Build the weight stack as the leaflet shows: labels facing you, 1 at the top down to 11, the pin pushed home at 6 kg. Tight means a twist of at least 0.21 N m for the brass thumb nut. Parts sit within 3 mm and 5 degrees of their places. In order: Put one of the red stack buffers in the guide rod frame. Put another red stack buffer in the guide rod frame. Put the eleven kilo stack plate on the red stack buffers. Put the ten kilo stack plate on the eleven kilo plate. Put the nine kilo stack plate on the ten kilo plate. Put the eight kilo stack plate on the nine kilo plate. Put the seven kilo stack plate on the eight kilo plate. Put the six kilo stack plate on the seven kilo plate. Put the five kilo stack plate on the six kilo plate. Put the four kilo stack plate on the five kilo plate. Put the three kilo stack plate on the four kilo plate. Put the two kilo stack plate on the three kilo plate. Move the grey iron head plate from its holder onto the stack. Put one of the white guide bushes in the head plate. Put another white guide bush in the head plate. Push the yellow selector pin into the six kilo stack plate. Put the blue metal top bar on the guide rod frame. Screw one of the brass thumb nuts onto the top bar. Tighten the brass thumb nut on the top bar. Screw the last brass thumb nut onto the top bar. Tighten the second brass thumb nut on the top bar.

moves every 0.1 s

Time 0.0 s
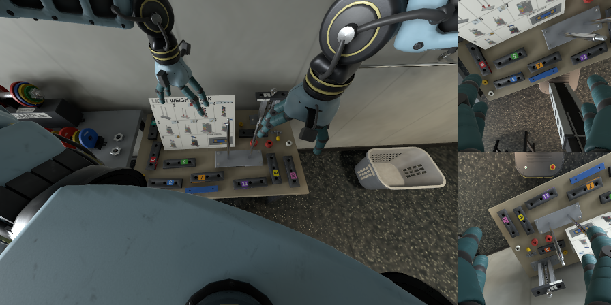C563 R531574299500600500406500535112t519434631i519566631m481566631r481434631e576488245 L460586337500600500594500466112t519566631i519434631m481434631r481566631e397511298

R501500498 L501499498
L500499499
L496498501501497500500
L488496504501493499500
L479494507502487499500
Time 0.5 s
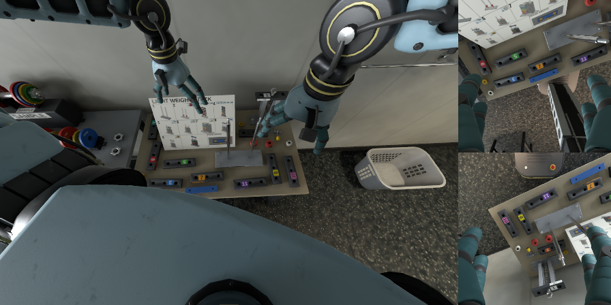C563 R531574299500600500406500535112t519434631i519566631m481566631r481434631e576488245 L458585338501600501595500470112t519566631i519434631m481434631r481566631e396511297

L471493508502481498500e479512484
L464494509502476497500e475516480
L462496508501473495500
L462500506499471494500
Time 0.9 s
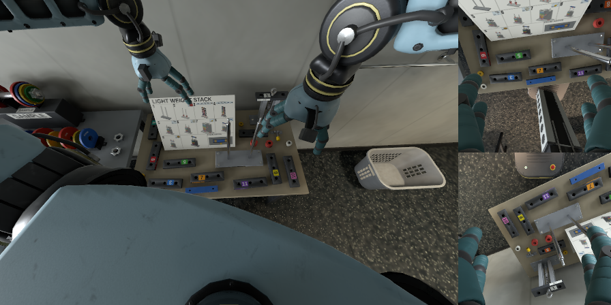C563 R531574299500600500406500535112t519434631i519566631m481566631r481434631e576488245 L447584341505600503600495496112t519566631i519434631m481434631r481566631e388517291

L468505502497470492500e473542482
L477511500495471491500e477549487
R501499499 L489516497493473491500e483556495
L504520496491477491500e492556506
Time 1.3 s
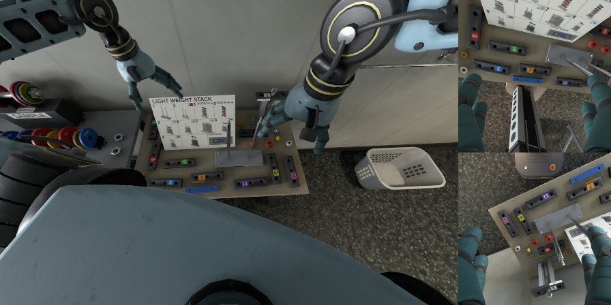C563 R531574299500600500406500535112t519434631i519566631m481566631r481434631e577488245 L440587342516599500594485529112t519566631i519434631m481434631r481566631e380532285

L520521495490482493500e500559516
L534519496490487495500e511559528
L544514496492492498500e520550535
L551508497494496501500e528537541
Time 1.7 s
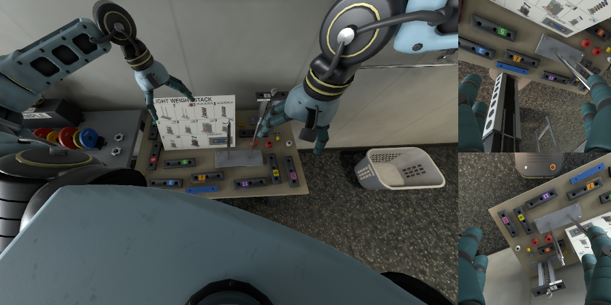C563 R531574299500600500406500535112t519434631i519566631m481566631r481434631e577488245 L450594341522597492588484545112t519566631i519434631m481434631r481566631e382551292

L553502496497499505500e534523544
L551496496500501508500e536512543
L546492496503502510500e537502540
L540490497505502511500e536493536
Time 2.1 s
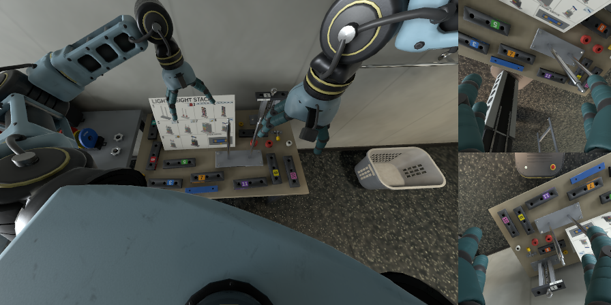C563 R531574299500600500406500535112t519434631i519566631m481566631r481434631e576488245 L466593340513599492589492544112t519566631i519434631m481434631r481566631e393557306

R500500498 L533490498506502511500e533491530
L525490498506502510500e529489524
L518491499506501508500e521488517
L512493499505501505500
